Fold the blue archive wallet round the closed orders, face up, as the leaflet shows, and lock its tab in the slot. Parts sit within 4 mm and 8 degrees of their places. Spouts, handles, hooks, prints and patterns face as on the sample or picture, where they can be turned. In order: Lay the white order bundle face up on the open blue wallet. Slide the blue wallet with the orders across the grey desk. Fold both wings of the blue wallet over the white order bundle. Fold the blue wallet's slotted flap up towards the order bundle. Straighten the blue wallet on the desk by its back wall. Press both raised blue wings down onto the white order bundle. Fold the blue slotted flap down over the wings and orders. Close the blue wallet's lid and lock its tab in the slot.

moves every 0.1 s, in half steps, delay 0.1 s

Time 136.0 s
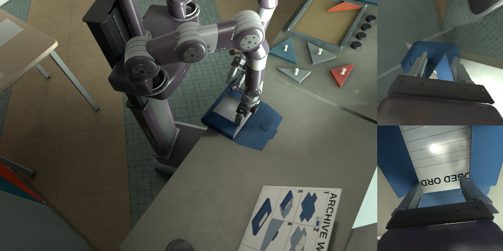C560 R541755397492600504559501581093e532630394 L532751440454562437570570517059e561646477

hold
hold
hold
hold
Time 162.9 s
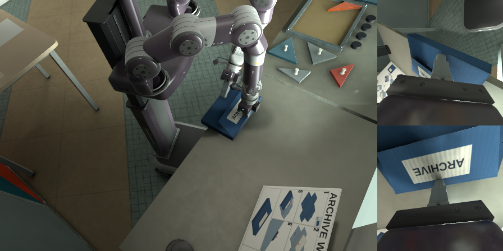C560 R543752396501600500559499580000e529625396 L520751424466577446550563559000e554640451

R461506528
R461506528
R465504524
R472500519500498502500
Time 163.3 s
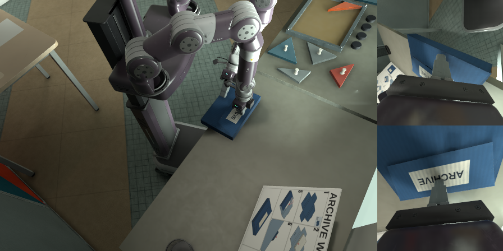C560 R537752401501600500559500581000e528625401 L519751425466577446550563559000e554640450

R480500514
R487502509
R494504503
R496506502
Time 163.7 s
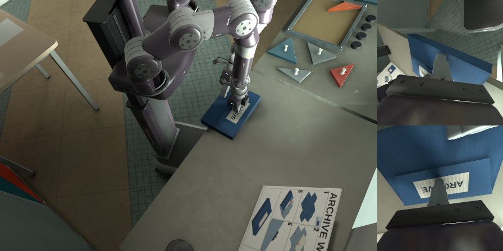C560 R533752404500600500559500581000e527625403 L519751425465577446550563559000e554640450

R496510502
R496512502
R496512502
hold
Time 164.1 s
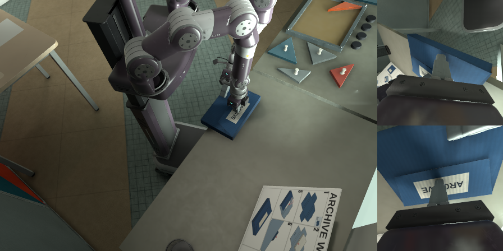C560 R533752404500600500559500581000e527625403 L519751425466577447550563559000e554640450

hold
R498506500
R498500498
R500494496
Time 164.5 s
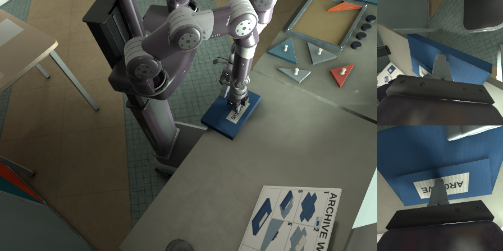C560 R533752404500600500559500581000e527625403 L519751425465577447550563559000e554640450

R500488496
R500486496
R500490496
R500494498
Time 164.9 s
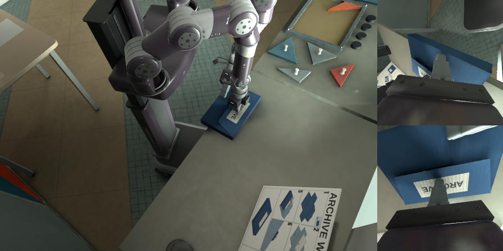C560 R534750403500600500559500581000e527623402 L519751425465577446550564559000e554640450

hold
hold
hold
hold
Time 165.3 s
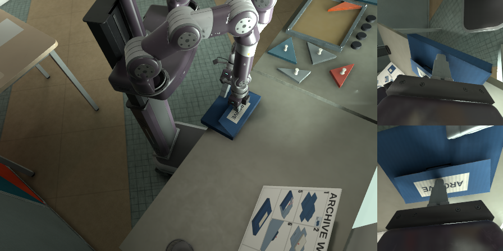C560 R534750403500600500559500581000e527623402 L519751425465577446550563559000e554640450

hold
hold
R498502500
R498506500
